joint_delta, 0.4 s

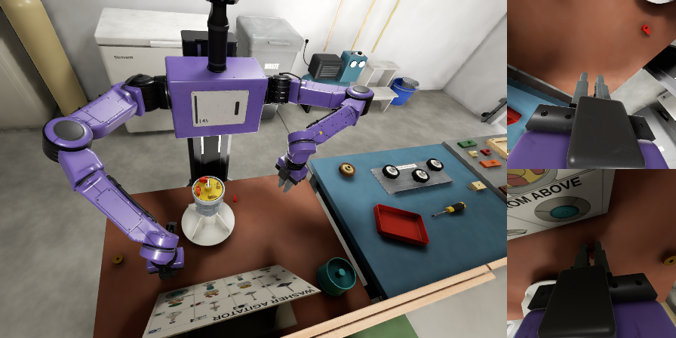R joints 101 39 56 85 -58 -75 67, 558 -231 36, 0 0 -100, -9 -100 0, 14. L joints 110 58 75 125 -48 -104 33, 406 183 183, 0 0 -100, -91 -42 0, 17. Torso joints 662. Base. Camera 816 -153 829, -59 29 -75, 28 95 15

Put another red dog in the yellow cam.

R611484525563598394581498 L501500500500502499500500 T499 B500500500
